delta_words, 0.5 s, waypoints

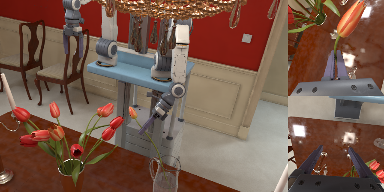R -321 422 1248, 0 100 0, 91 0 -41, 80. L 48 652 935, -57 77 -27, 0 33 94, 5. Camera 1000, 4 45 89, 100 -9 0

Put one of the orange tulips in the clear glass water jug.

R right 0 L right 3 down 19 near 1 tipaway 0 open 2
